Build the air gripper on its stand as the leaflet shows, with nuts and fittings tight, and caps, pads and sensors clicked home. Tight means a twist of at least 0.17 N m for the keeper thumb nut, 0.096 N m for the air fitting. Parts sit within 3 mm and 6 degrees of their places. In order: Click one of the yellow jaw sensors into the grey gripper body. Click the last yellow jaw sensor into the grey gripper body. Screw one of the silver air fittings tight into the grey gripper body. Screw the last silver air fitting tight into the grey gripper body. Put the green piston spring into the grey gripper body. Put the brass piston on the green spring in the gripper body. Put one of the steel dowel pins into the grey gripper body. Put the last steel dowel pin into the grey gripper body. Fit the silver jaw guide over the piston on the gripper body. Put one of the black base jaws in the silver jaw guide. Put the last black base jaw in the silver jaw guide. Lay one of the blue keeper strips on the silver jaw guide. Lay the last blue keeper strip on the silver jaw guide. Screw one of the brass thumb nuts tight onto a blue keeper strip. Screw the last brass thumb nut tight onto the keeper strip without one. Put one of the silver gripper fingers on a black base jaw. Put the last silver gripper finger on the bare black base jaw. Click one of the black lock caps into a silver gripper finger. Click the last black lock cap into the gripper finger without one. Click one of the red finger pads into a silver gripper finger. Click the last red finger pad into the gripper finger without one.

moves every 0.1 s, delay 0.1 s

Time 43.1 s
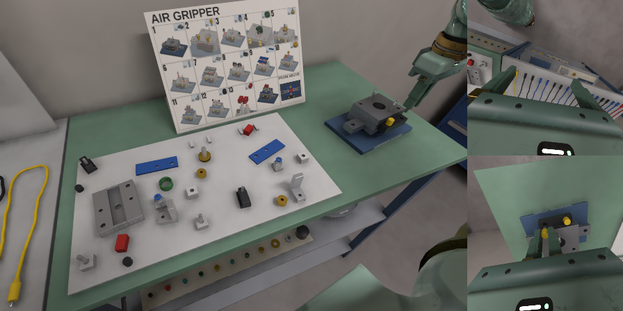C549 R610587367500600500412500453013e623539296 L389550222500600501412500452110e420479158 E471549

R500511500
R500510500
R500508500 L500499499
R500505500
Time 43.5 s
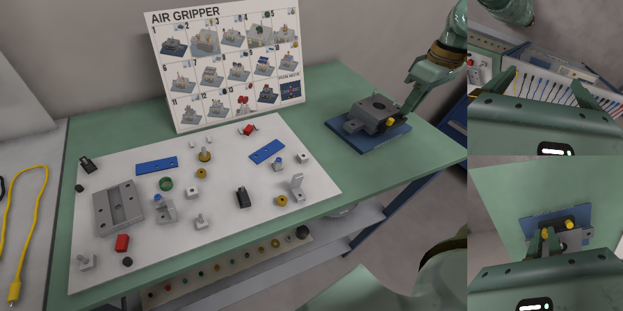C549 R610592367500600500412500453013e623539296 L390550222500600501412500452110e420479158 E471549

R500502500
hold
R500500499 L500500500
hold
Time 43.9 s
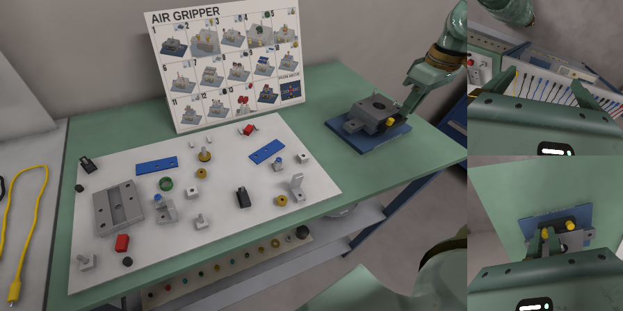C549 R610593367500600500412500453013e623539296 L389550222500600501412500452110e420479158 E471549

hold
hold
R500503500
R500506500
R501508500
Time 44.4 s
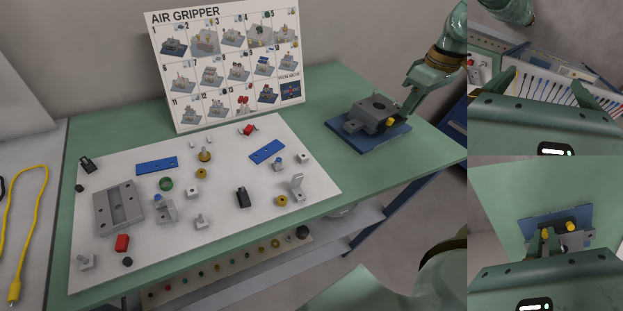C549 R610594367500600500412500453013e623539296 L389550222500600501412500452110e420479158 E471549

R501508500
R500508500
R500509500
R501510500
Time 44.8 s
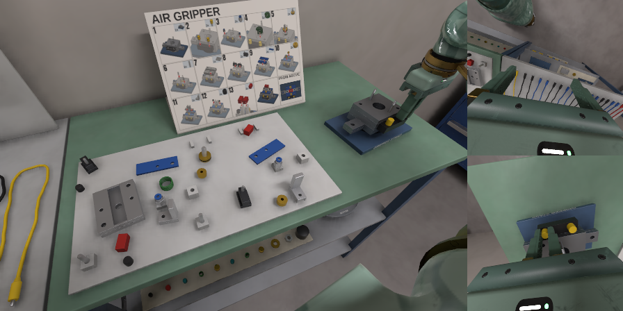C549 R610596367500600501412501453013e623539296 L390550222500600501412501452110e420479159 E471549

R501508500
R501502499
R501497499
R501496499
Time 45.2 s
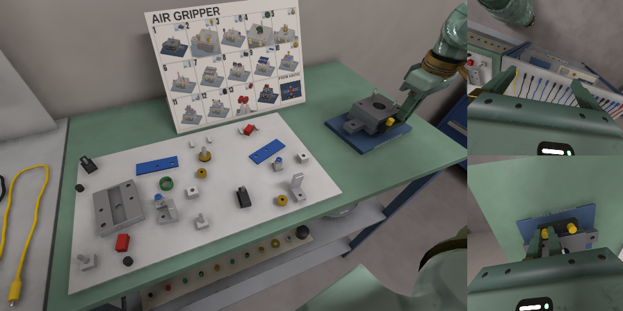C549 R610596366500600500412500453013e623539295 L390550222500600501412500452110e420479158 E471549

hold
hold
R500498500
R500499500
hold
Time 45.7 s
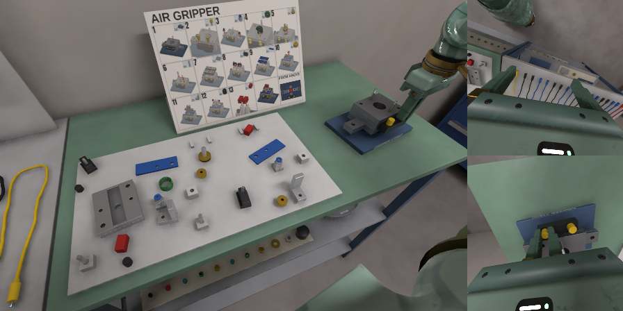C549 R610596367500600500412500453013e623539296 L389550222500600501412500452110e420479158 E471549

R501500500500500500510
hold
R500500499
hold
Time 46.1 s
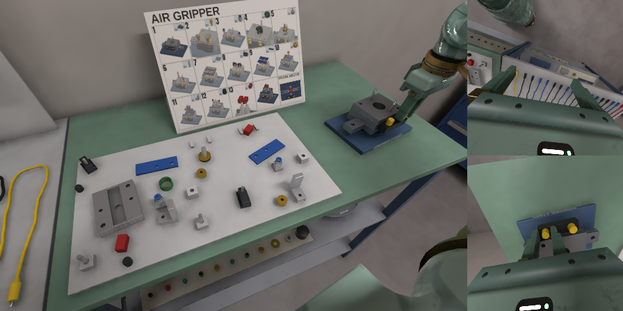C549 R610596367500600500412500453023e623539296 L389550222500600501412500452110e420479158 E471549

hold
hold
R500498500
R500488500
R499477499500499500500
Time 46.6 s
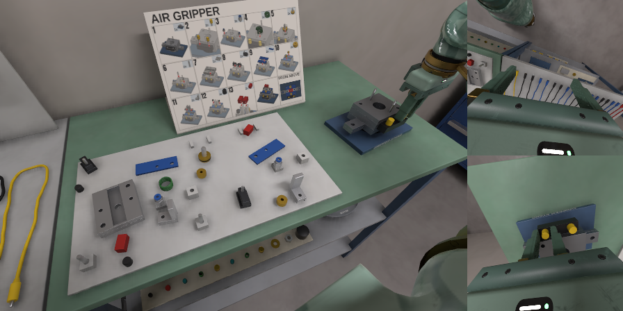C549 R610595367500600500412500453023e623539296 L389550222500600501412500452110e420479158 E471549

R493470496500495500500
R484469494500489500512
R471478489500480500500
R460490485500472500500
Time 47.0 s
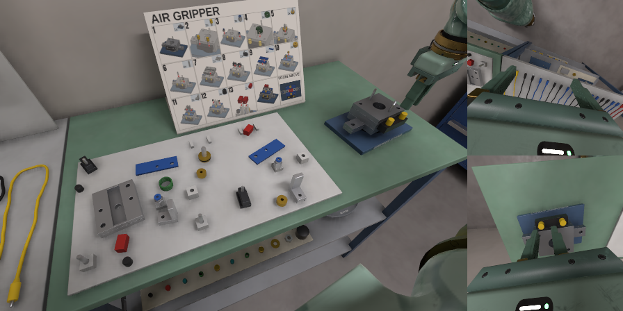C549 R603582364500600501421500439035e623538295 L389550222500600501412500452110e420479158 E471549

R454500483499468499500
R452505483499467499500
R451507483500467500500
R451507482500467501500
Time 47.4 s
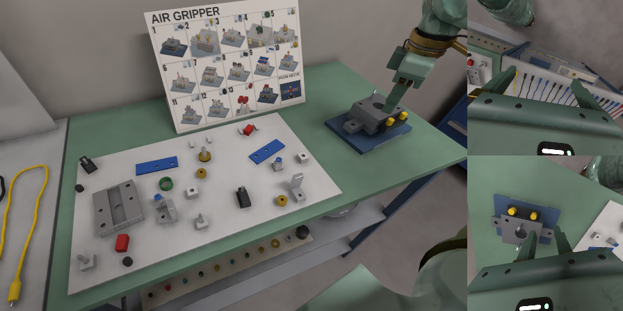C549 R583584357501600501458501409035e622538297 L390550222500600501412500452110e420479158 E471549

R451507481499466501500
R451507482499466500500
R451507482500467500500
R451507482500467501500
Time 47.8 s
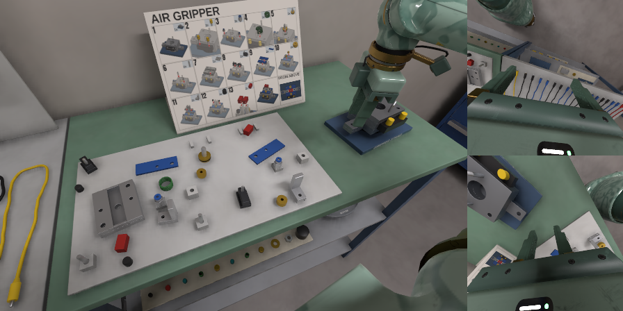C549 R562587350501600500506500400035e618537304 L390550222500600501412500452110e420479158 E471549

R452507482500466501500e482494524
R452507482500467500500e479491525
R452506482500467500500e473494527
R453508483500468500500e471498527
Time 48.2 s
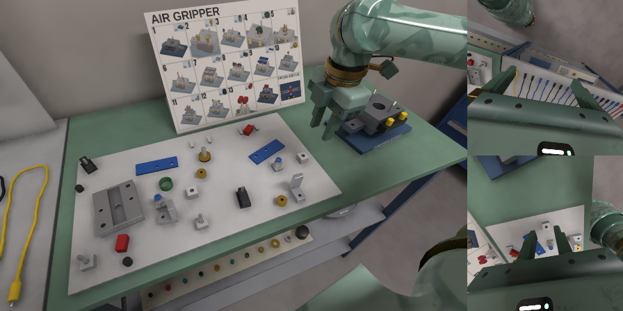C549 R544589343501600500547500412035e608535315 L390550222500600501412500452110e420479158 E471549

R459513485500472501500
R468517488500478501500
R482520493500487501500
R493520497
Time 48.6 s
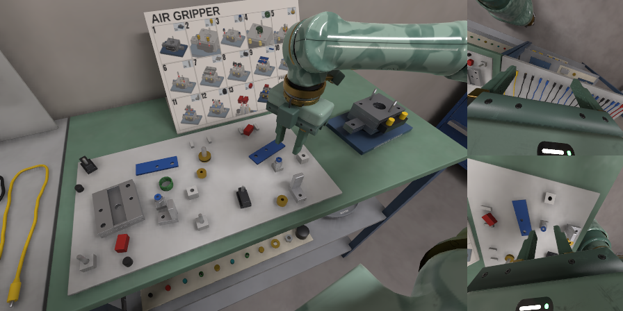C549 R528595338501600500577500436035e599536323 L390550222500600501412500452110e420479158 E471549

R498512499500499500500
R500504500500500500500
hold
hold
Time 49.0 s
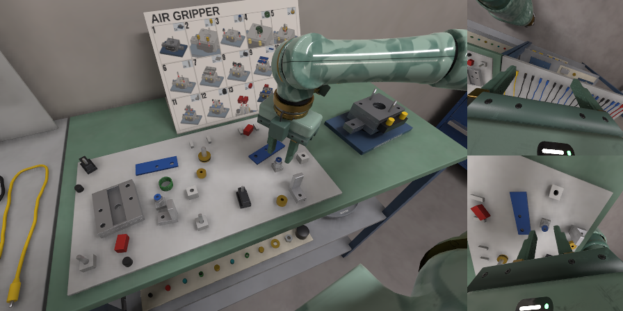C549 R528600337500600500578500437035e598537323 L390550222500600501412500452110e420479158 E471549

hold
R501508500
R501516501
R501518501
